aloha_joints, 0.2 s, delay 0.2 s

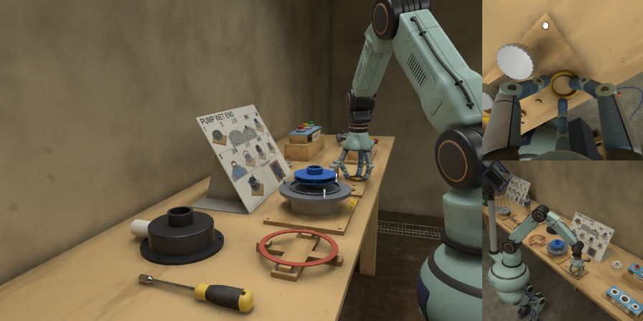R joints 59 29 101 12 45 91, 244 -434 30, 1 -1 -100, -93 -38 0, 38, tips 0 -30 147, 17 10 145, -26 15 147. Torso joints 226. Base. Camera 86 792 372, 42 -88 -23, -91 -42 -4
[1.027, 0.507, 1.755, 0.208, 0.792, 1.587, 0.27, 0.000, -0.030, 0.147, 0.017, 0.010, 0.145, -0.026, 0.015, 0.147, 0.226, 0.000, 0.000, 0.000]

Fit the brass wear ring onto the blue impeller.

[1.030, 0.512, 1.753, 0.210, 0.792, 1.583, 0.23, 0.000, -0.031, 0.147, 0.010, 0.006, 0.147, -0.026, 0.016, 0.147, 0.226, 0.000, 0.000, 0.000]
